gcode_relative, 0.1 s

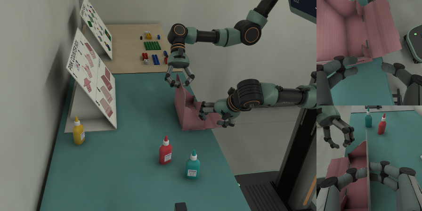R 571 -14 977, 9 76 -64, 100 -8 4, 0, tips 0 -9 128, 12 6 130, -12 5 130. L 477 119 905, 23 -57 -79, -86 26 -44, 43, tips 0 31 129, 12 -29 131, -12 -29 131. Base. Camera 841 962 1525, -16 -83 -53, -99 17 3

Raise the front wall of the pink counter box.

T1 G91 G1 X7.1 Y5.6 Z-0.1 A0.0 B0.0 C-1.0 S0.0
T1 M100 (middle) 0.0 -1.3 0.2
T2 G91 G1 X0.0 Y0.0 Z0.0 A0.0 B0.0 C0.0 S42.9
